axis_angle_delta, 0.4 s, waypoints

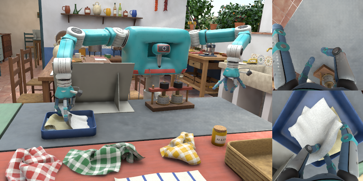R 466 -610 67, -1 4 -100, -8 -100 -4, 0, tips 0 3 121, 75 0 122, 0 15 122, -84 0 118. L 474 261 136, 0 1 -100, 100 -8 0, 28, tips 0 21 123, 96 0 108, 0 -20 123, -96 0 108. Base. Camera 1489 -644 452, -91 32 -26, 32 95 4

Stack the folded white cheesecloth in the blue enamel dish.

right position: -0.3 -2.5 -1.2; rotation: -0.99 0.10 0.04 6.4; gripper: 0.1; thumb: 0.0 2.6 -2.5; index: 0.0 0.0 0.0; middle: 0.0 -3.8 -3.2; ring: -0.1 0.0 -0.1
left position: 0.1 0.0 -0.1; gripper: 2.7; thumb: 0.0 0.1 0.0; index: 0.0 0.0 0.0; middle: 0.0 0.0 0.0; ring: 0.1 0.0 0.0
base: 0.0 0.0 0.0
